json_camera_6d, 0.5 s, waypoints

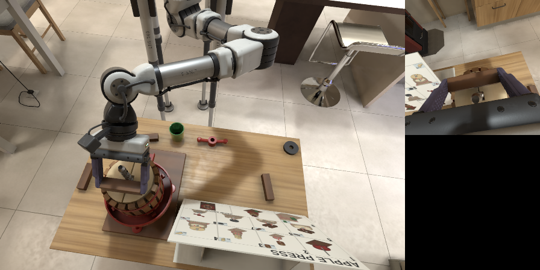R -185 113 490, -11 93 34, -99 -13 3, 93. Base. Camera 1504, 4 -50 -86
{"arm": {"position": [-0.185, 0.113, 0.490], "rotation": [-0.072, 0.335, -0.940, -0.991, -0.127, 0.031], "gripper": 0.093}, "base": [0.000, 0.000, 0.000]}

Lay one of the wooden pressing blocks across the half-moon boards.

{"arm": {"position": [-0.190, 0.114, 0.496], "rotation": [-0.075, 0.339, -0.938, -0.990, -0.138, 0.029], "gripper": 0.083}, "base": [0.000, 0.000, 0.000]}
